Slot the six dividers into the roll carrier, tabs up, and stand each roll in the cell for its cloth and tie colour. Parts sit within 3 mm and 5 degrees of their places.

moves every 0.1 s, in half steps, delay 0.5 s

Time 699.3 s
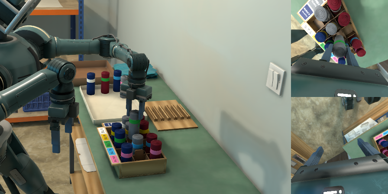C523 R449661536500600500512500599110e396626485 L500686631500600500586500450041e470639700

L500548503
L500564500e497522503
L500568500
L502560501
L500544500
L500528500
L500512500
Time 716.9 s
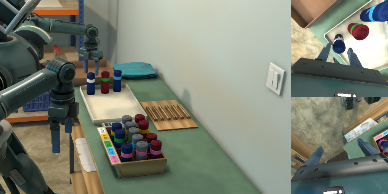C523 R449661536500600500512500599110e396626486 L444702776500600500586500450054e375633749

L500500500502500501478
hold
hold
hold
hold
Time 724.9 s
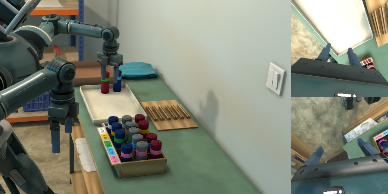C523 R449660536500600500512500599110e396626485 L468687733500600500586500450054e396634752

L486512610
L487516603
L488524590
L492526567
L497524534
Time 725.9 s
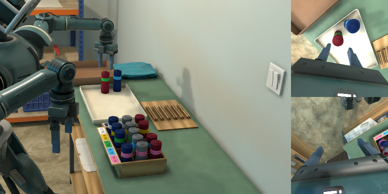C523 R449661536500600500512500599110e396626485 L461694782500600499586500450054e393633752

hold
L500512500
L500526500
L500534500
L500534500
L500526500
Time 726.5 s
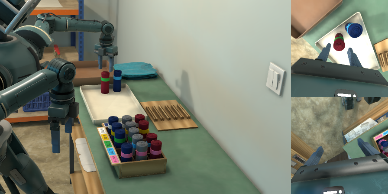C523 R449661536500600500512500599110e396626485 L461696783500600500586500450054e393633752

L500518500
hold
L500502500
hold
L500500500500500500478
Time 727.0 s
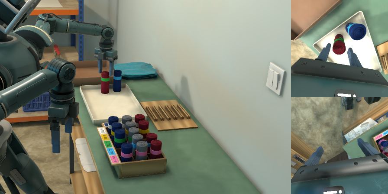C523 R449661536500600500512500599110e396626485 L461703783500600500586500450054e395633752

hold
hold
hold
hold
hold
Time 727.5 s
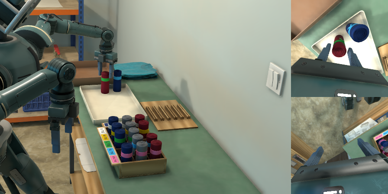C523 R449661536500600500512500599110e396626485 L461705783500600500586500450045e395633752

L500490500
L500472497
L503448487e484504500
L511424469
L518416446
L525422426
L529434411
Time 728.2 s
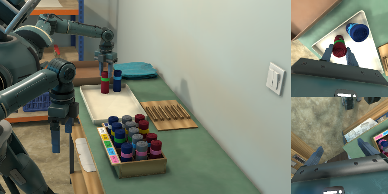C523 R449661536500600500512500599110e396626485 L461702783500600500586500450041e394633752

L533448401
L534458397
L537466394
L538472392
L536478391
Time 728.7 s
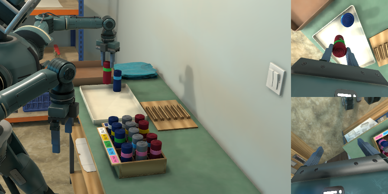C523 R448661536500600500512500599110e396626486 L466684770500600501586500450041e393633752

L536482391
L536484391
L538486390
L538490390497500500500
Re502500501 L536492388e583500472
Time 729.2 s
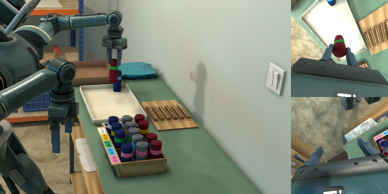C523 R449661536500600500512500599110e396626486 L475675743500600501586500450041e404634752

L536494388
L538494390500500500500
L538496390
L538496390
L536498388
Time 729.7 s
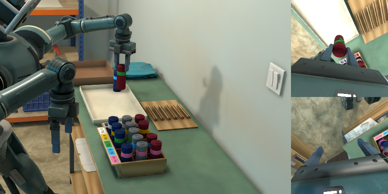C523 R449661536500600500512500599110e396626486 L486671711500600500587500450041e424636747

L536500391e578496432
L536500391e571494427
Re500500500 L536500391e567488420
L536502388e558480418
L538502390e553476411
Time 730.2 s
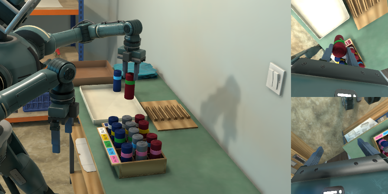C523 R449661536500600500512500599110e396626485 L497670682500600500587500450041e447636734

L536504391e549482404
L533508401
L527514420
L518534449
L508558478
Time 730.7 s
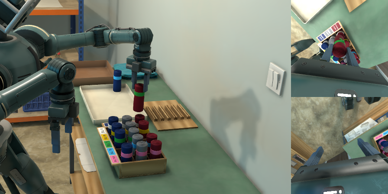C523 R449660536500600500512500599110e396626485 L506670656500600500587500450041e464632712

L503562497
L500548503
L499528502
L500516500
L500506500
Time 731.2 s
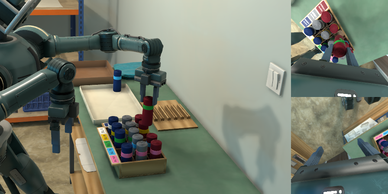C523 R449661535500600500512500599110e396626486 L513678635500600500587500450041e471635696

hold
hold
L500512500
L502526501
L502550501
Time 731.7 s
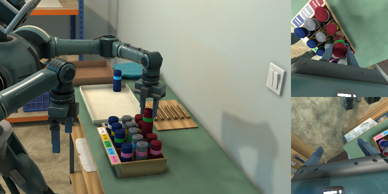C523 R449661536500600500512500599110e396626485 L513685636500600500587500450041e471639697

L503564500
L501568498e498524499
L500560500
L500544500
L500530500
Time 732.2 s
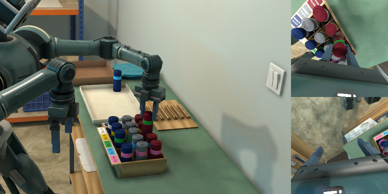C523 R449661536500600500512500599110e396626485 L513691636500600500586500450041e471641697

hold
L500504500
hold
hold
L500504500500500500514
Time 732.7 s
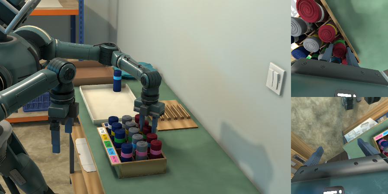C523 R449661536500600500512500599110e396626485 L513705635500600500586500450041e470647697

hold
hold
hold
hold
hold
L500488500
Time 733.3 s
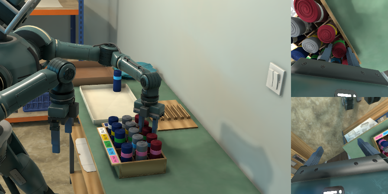C523 R449661536500600500512500599110e396626485 L513705635500600500586500450054e470647697

L500470500
L500446506
L497422516
L490418539
L482436572
L477464599e464478588
L477484612e454488593
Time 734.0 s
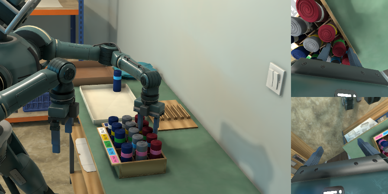C523 R449661536500600500512500599110e396626485 L513701635500600500586500450055e470645697

L475496614
L475500614
L475500614
L474500615
L475500614
